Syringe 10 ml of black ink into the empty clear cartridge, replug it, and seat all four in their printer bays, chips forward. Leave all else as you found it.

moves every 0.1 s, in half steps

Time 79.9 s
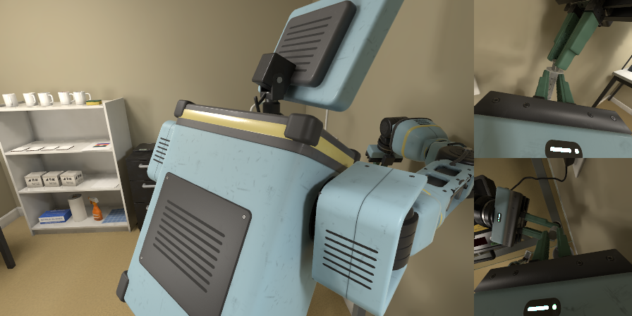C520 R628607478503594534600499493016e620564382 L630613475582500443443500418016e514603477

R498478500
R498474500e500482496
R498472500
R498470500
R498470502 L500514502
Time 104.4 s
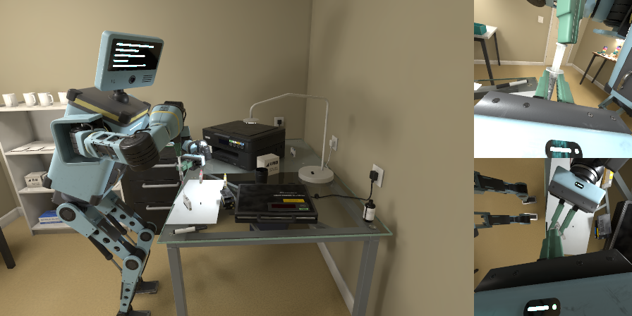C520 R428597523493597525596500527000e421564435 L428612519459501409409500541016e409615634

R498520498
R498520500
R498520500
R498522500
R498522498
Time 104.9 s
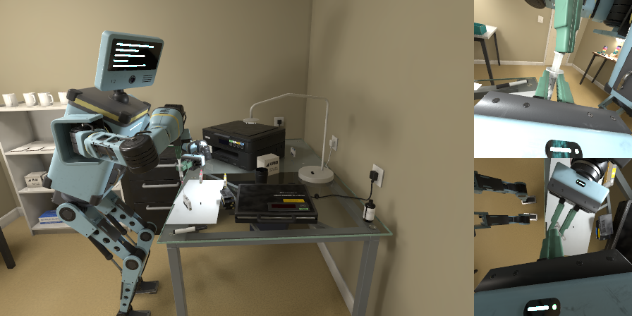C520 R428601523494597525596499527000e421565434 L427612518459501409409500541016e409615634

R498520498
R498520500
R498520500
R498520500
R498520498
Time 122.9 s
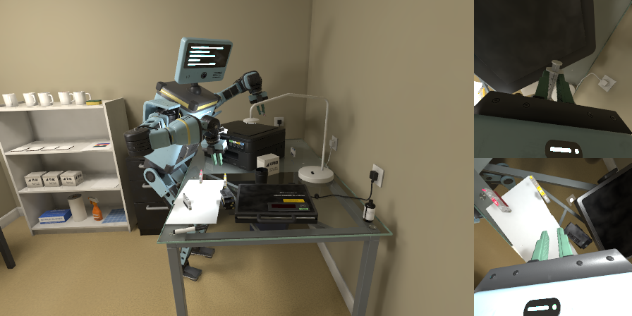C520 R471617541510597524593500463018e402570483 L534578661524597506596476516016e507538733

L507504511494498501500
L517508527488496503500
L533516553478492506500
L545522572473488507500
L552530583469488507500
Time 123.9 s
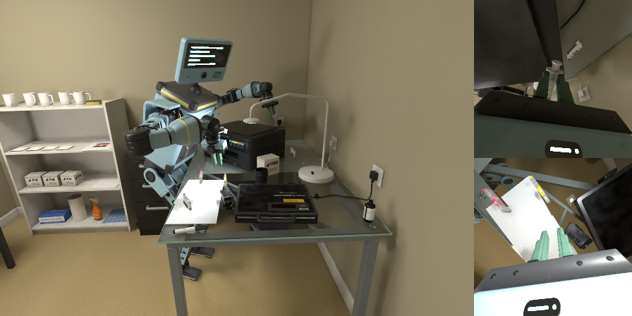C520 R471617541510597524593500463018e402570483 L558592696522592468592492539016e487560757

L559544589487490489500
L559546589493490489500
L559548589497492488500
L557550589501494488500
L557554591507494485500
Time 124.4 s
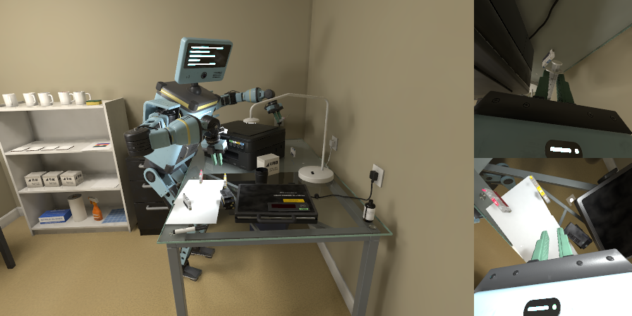C520 R471617541510597524593500463018e402570483 L575605720534587465588484546016e482564760

L557556589511494487500
L557558587515496489500
Re500500498 L554560585519500488500e529496485
L555564587525502490500
L555562587529502491500
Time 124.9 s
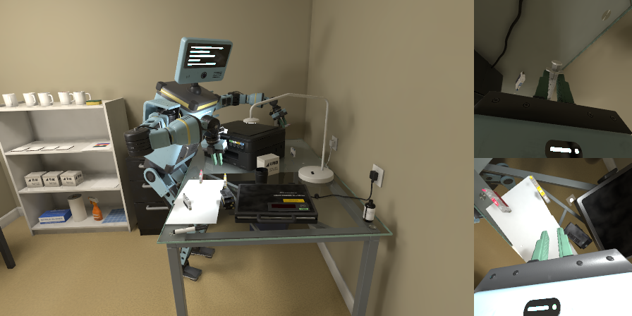C520 R471617541510597524593500463018e402570483 L590621744544588480584467543016e487565757

L550574584534504495500
L548576578538506494500
L541578570540510498500
L534576559540510500500
L526562540532508503500
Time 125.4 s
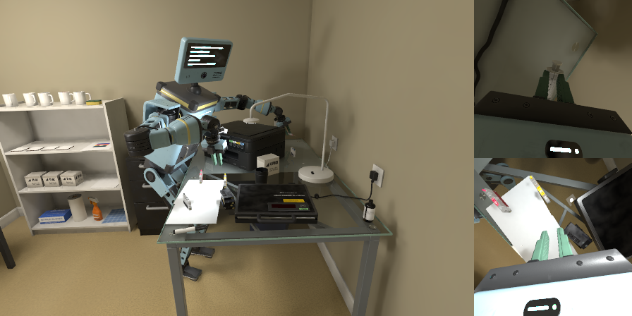C520 R471617541510597524593500463018e402570483 L601641763546589507586454524016e501570746

L516540523520506502500
L509520507510504501500
hold
hold
L500500498
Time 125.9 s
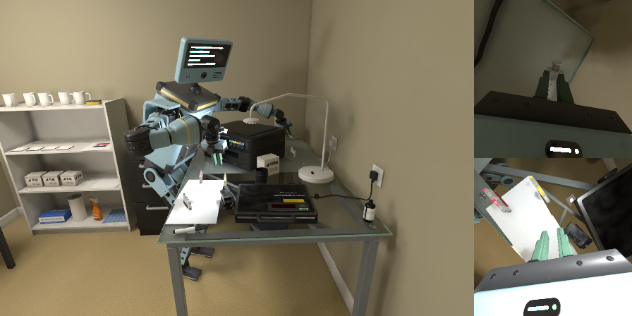C520 R471617541510597524593500463018e402570483 L603645765546588512586453518016e505574742

hold
L500500500
hold
hold
L500508500e506498495
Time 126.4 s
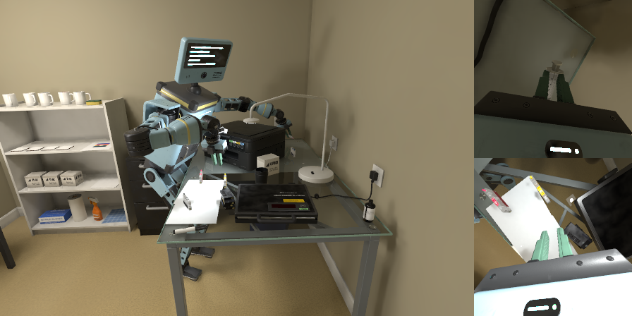C520 R471617541510597524593500463018e402570483 L602645765546588512586453519016e505574742

L500518500
L500530500
L500542500
L500540500
L500530500
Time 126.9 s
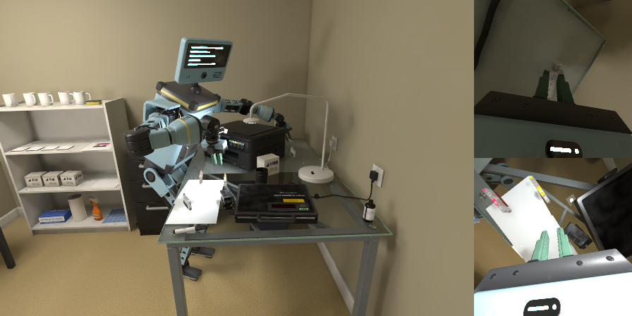C520 R471617541510597524593500463018e402570483 L602654765546588512586453519016e508578739

L500520500
L500510500500500500512
L500504498
hold
hold
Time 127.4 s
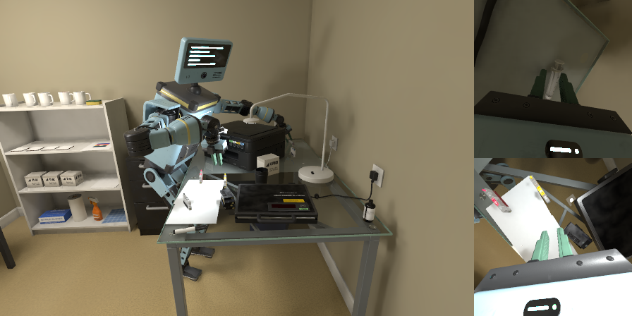C520 R471617541510597524593500463018e402570483 L603656765546588512586452519027e508580737

hold
hold
L494500499
L492492497
L488476497
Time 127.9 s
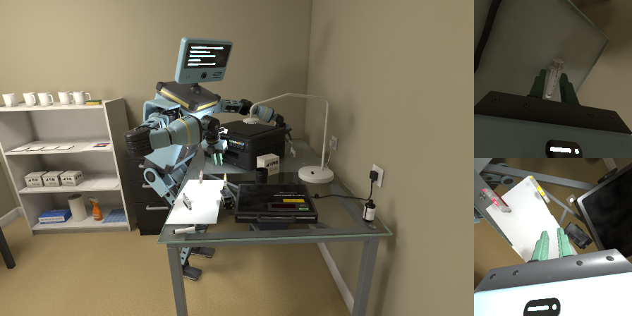C520 R471617541510597524593500463018e402570483 L602655764546588512586453518028e507579739

L483460496
L480448496
L481442494
L485454495e474468525
L492470497
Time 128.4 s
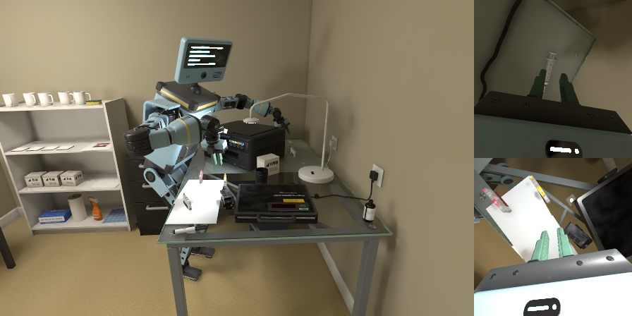C520 R471617541510597524593500463018e402570483 L597642763546588512586453518028e500569748

L496486498
L498494500
hold
hold
hold
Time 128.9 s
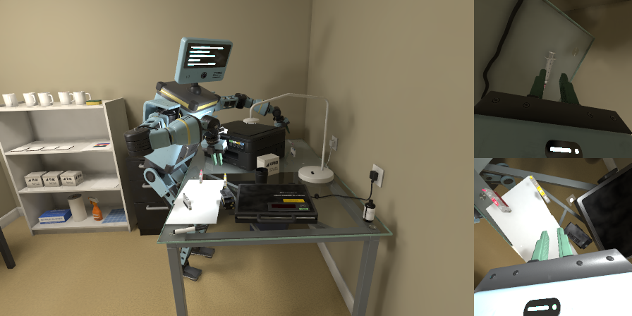C520 R471617541510597524593500463018e402570483 L597640763546588512586453518028e499568749

L498498482498502502500
L498496462495504507500
L497492430491508513500
L496488400486512519500
L497484382484514522500
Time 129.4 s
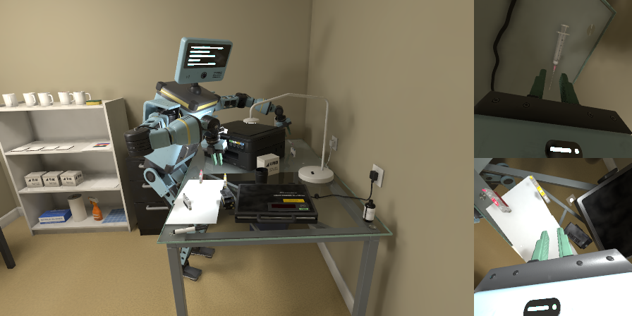C520 R471617541510597524593500463018e402570483 L596638746536593502592464515028e500567747

L496484376482516524500e533484467
L494484374480516524500e537488462
L494484374480516522500e536492460
L492490374482514522500e542496454
L494494374482516522500e543500446
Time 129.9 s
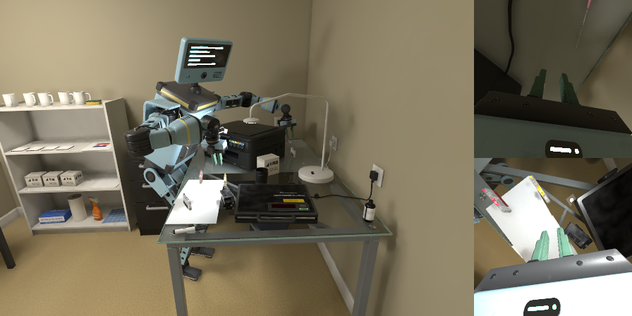C520 R471617541510597524593500463018e402570483 L593634712515597482599486506028e510564737

L494504378480516522500
L494512394482514520500
L497514424485510513500
L498512454491506507500
L498508478
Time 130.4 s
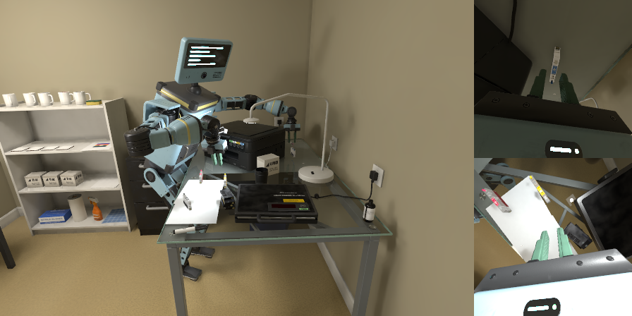C520 R471617541510597524593500463018e402570483 L592637691499595470600499496028e518568724

L499502492498500502500
hold
hold
hold
L502510502500496500500
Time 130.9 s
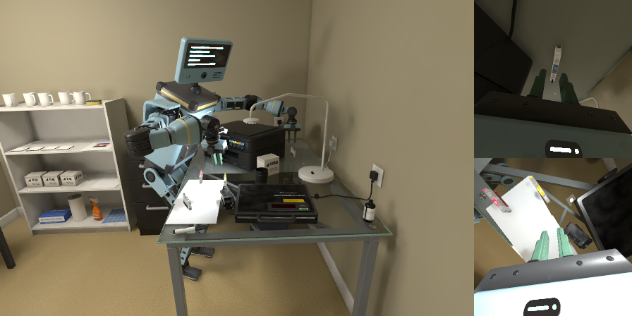C520 R471617541510597524593500463018e402570483 L592637690499595469600500497028e519569723

L504520502500492500500
L506532499500490500500
L506538499500492498500
L502540500500494500500
L502534502e505512487
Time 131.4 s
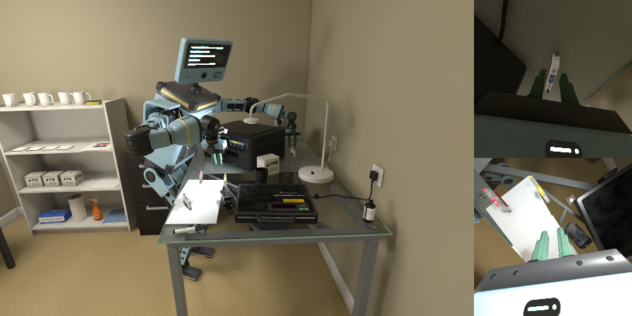C520 R471617541510597524593500463018e402570483 L593646690501595469600501504028e519573722

L500526502
L500516500
L500508500
hold
hold
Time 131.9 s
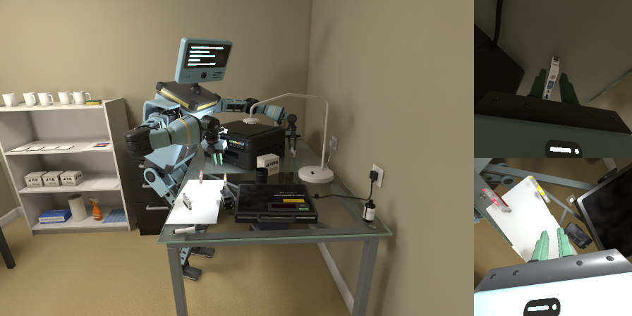C520 R471617541510597524593500463018e402570483 L593649691501595469600500504028e520575720

L500500500500500500472
hold
hold
hold
hold
